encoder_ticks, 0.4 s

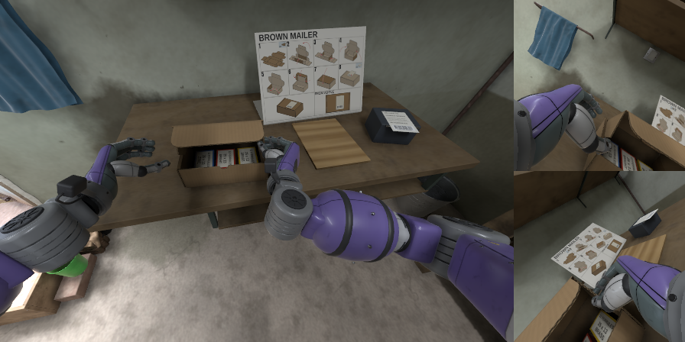R joints 65 39 -65 126 -31 -88 161, 553 -110 932, 88 42 -22, 43 -90 0, 2, tips 16 38 124, 21 55 125, 4 55 125, -12 61 121. L joints 59 66 -50 131 -10 -42 144, 538 146 954, 55 -74 -38, -83 -53 -16, 52, tips 14 -14 124, 21 -80 125, 4 -81 126, -13 -81 122. Torso joints 370. Base. Camera 181 -15 1247, 66 -13 -74, -19 -98 0
2789,2488,1304,3487,1692,1043,3874,2,16,38,124,21,55,125,4,55,125,-12,61,121,2717,2794,1483,3541,1935,1568,3688,52,14,-14,124,21,-80,125,4,-81,126,-13,-81,122,370,0,0,2048

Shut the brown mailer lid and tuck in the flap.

2789,2488,1302,3486,1695,1047,3873,0,17,47,121,20,45,122,4,53,125,-12,61,121,2936,2820,1393,3539,2232,1541,3381,52,15,-14,124,21,-80,125,4,-81,126,-13,-81,122,369,0,0,2048
